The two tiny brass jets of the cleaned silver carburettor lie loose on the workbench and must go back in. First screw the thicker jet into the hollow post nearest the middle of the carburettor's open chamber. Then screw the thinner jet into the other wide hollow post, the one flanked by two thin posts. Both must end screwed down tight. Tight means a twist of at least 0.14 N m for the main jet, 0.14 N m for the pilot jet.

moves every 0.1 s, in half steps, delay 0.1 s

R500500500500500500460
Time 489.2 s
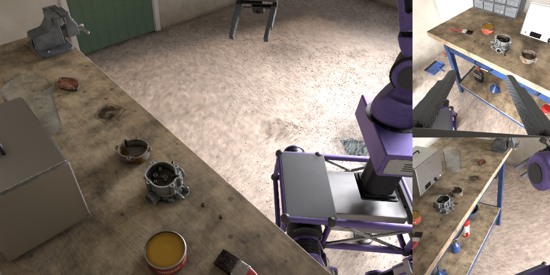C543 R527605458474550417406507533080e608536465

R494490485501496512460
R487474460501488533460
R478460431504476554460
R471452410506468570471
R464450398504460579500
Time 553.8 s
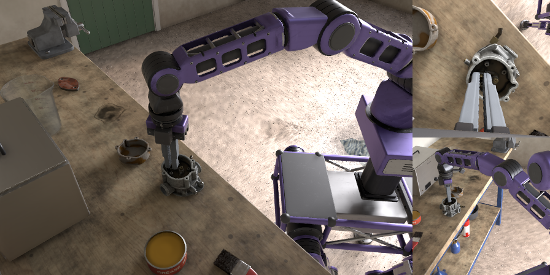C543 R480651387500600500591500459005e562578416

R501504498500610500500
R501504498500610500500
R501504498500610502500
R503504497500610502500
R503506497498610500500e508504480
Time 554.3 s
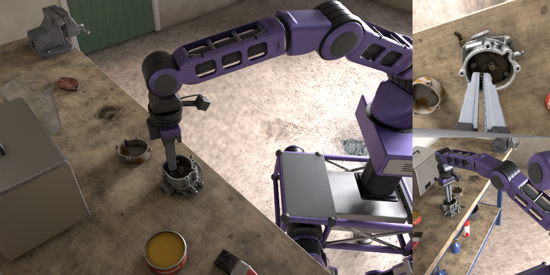C543 R480651387499600501512501401005e564578413

R501506498498612500500
R501508498500612500500
R501508498500610500500
R501510498500610500500
R501512498500612500500
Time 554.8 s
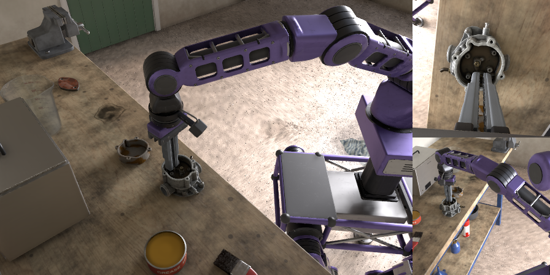C543 R480651387500600500415500447005e565580408

R501512498498610500500
R501514496499610502500
R501514496500610500500
R501516496500606500500
R501516496500580500500
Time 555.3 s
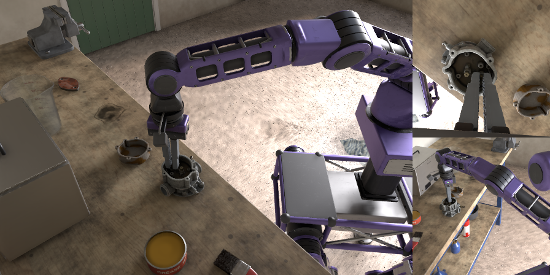C543 R480651387500600500407500536005e566581406

R501516496500554500500
R499516496500540498500
R499516496500536500500
R499516496500536500500
R499516496498536500500
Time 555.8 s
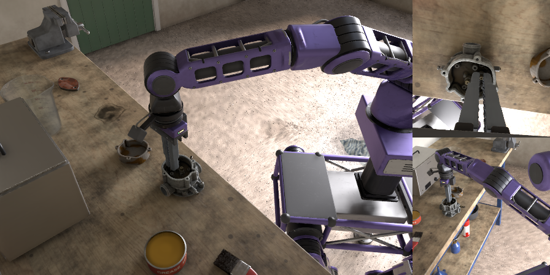C543 R480651387500600501434499575005e566582404

R499516496498536500500
R499516496500538500500
R501516496500538500500
R501516496500534500500
R501516496500522498500
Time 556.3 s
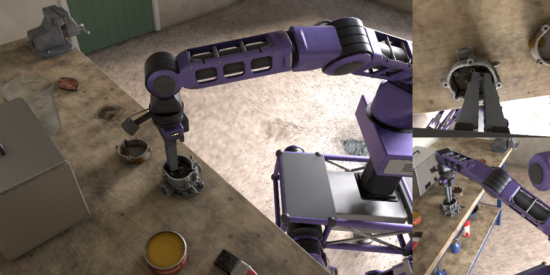C543 R480651387499600500463499593005e566582403

hold
hold
R501510498500490498500
R501506498500482498500
R501504498500486498500
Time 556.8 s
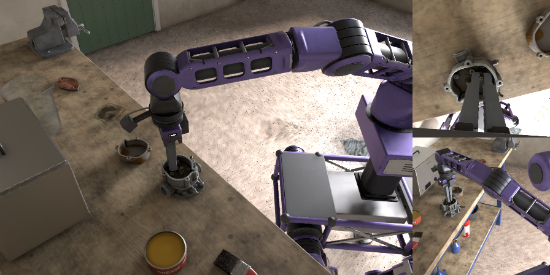C543 R480651387500600501465499594005e566582404

R501500498500494500510
R501500498500498500505
R500500498
hold
R500498500
